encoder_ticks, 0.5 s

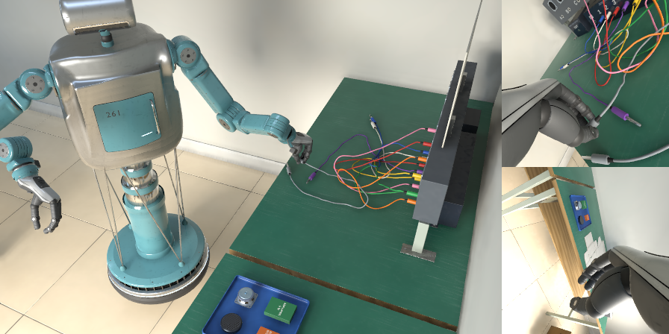R joints 33 66 -24 131 46 -68 -7, 485 -316 226, 38 -37 -85, 69 72 -1, 24, tips 15 27 124, 21 67 125, 4 66 125. L joints 15 25 17 102 -20 -113 74, 363 545 73, -7 3 -100, 25 -97 -4, 8, tips 14 -33 125, 21 -57 126, 4 -56 125. Torso joints 292. Base. Camera 1551 -128 1114, -73 29 -62, 40 91 -4
2420,2803,1774,3536,2574,1274,1966,24,15,27,124,21,67,125,4,66,125,2214,2330,2237,3203,1824,762,2896,8,14,-33,125,21,-57,126,4,-56,125,292,0,0,2048

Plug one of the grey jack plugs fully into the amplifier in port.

2419,2803,1774,3536,2573,1275,1966,24,15,27,124,21,67,125,4,66,125,1906,2376,2402,3467,2072,959,2646,0,17,-54,118,20,-44,121,4,-51,122,293,0,0,2048
